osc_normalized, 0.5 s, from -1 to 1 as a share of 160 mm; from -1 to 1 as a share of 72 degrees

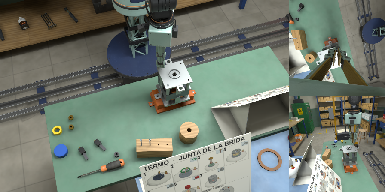R 761 -94 249, 0 1 -100, -90 43 1, 7. Base. Camera 1534 -377 1286, -52 14 -85, 30 95 -3

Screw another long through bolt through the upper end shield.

[0.000, 0.000, -0.151, -0.002, -0.002, 0.000, 1.00, 0.000, 0.000, 0.000]
